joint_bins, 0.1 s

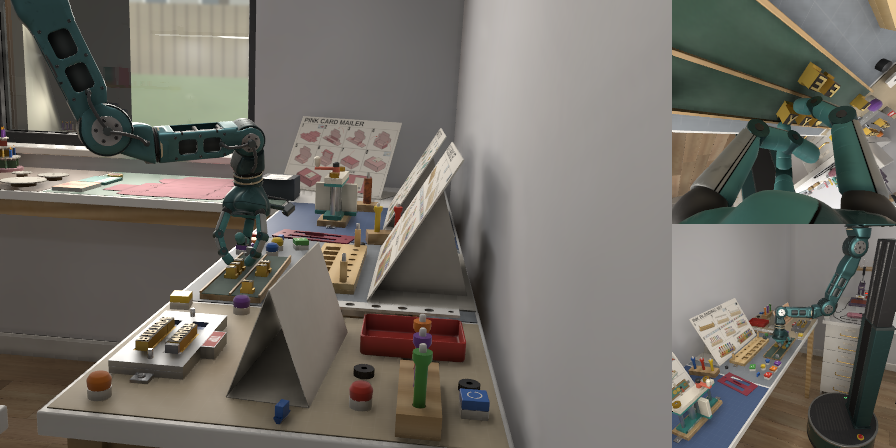R joints -9 16 79 13 -87 121, 456 29 33, -16 -39 -91, -35 -84 42, 32, tips 0 30 107, 19 11 153, -18 10 153. Torso joints 831. Base. Camera 282 -1251 372, 27 94 -20, 96 -27 4

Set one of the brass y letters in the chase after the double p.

128 128 128 128 128 128 21 128 128 128 128 128 128 128 128 128 128 128 128 128
